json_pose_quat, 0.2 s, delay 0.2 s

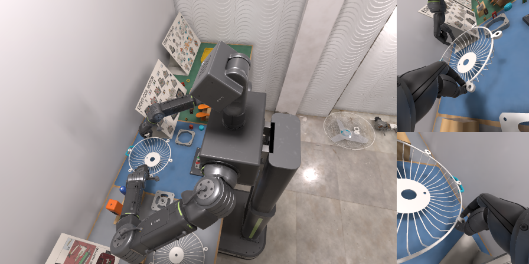R 552 -182 104, 1 0 -100, 90 44 1, 3, tips 13 28 104, 13 49 105, 6 38 53, -8 36 47, -18 35 43. L 467 39 95, 1 -1 -100, -47 88 -1, 0, tips 8 -38 104, 15 -41 105, 5 -38 53, -8 -35 48, -18 -35 43. Base. Camera 16 402 1127, 21 -53 -82, -97 -23 -9
{"right": {"position": [0.552, -0.182, 0.104], "rotation": [0.003, 0.530, 0.848, 0.003], "gripper": 0.003, "thumb": [0.013, 0.028, 0.104], "index": [0.013, 0.049, 0.105], "middle": [0.006, 0.038, 0.053], "ring": [-0.008, 0.036, 0.047], "little": [-0.018, 0.035, 0.043]}, "left": {"position": [0.467, 0.039, 0.095], "rotation": [0.004, -0.244, 0.970, -0.006], "gripper": 0.000, "thumb": [0.008, -0.038, 0.104], "index": [0.015, -0.041, 0.105], "middle": [0.005, -0.038, 0.053], "ring": [-0.008, -0.035, 0.048], "little": [-0.018, -0.035, 0.043]}, "base": [0.000, 0.000, 0.000]}

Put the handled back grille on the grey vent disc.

{"right": {"position": [0.525, -0.192, 0.176], "rotation": [0.002, 0.529, 0.848, 0.003], "gripper": 0.000, "thumb": [0.015, 0.048, 0.096], "index": [0.017, 0.029, 0.095]}, "left": {"position": [0.439, 0.029, 0.168], "rotation": [0.003, -0.243, 0.970, -0.006], "thumb": [0.015, -0.059, 0.094], "index": [0.018, -0.021, 0.094], "ring": [-0.009, -0.036, 0.047]}}
